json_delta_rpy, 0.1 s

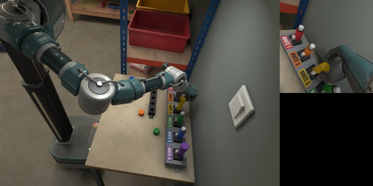R 690 -126 133, 1 -1 -100, 91 41 1, 30, tips 15 22 124, 24 68 125, 5 68 125, -10 43 56, -22 42 51. Base. Camera 443 -678 786, 4 66 -75, 100 2 7

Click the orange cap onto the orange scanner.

{"arm": {"position": {"x": -2.8, "y": 0.1, "z": 7.1}, "rotation": {"roll": 0.1, "pitch": 0.0, "yaw": 1.0}, "grip": 0.51, "thumb": {"thumb_x": -0.1, "thumb_y": -2.9, "thumb_z": 0.0}, "index": {"index_x": 0.0, "index_y": 3.2, "index_z": 0.0}, "middle": {"middle_x": 0.0, "middle_y": 3.2, "middle_z": 0.0}, "ring": {"ring_x": 0.0, "ring_y": 1.0, "ring_z": -0.8}, "little": {"little_x": 0.9, "little_y": -2.0, "little_z": 1.1}}}
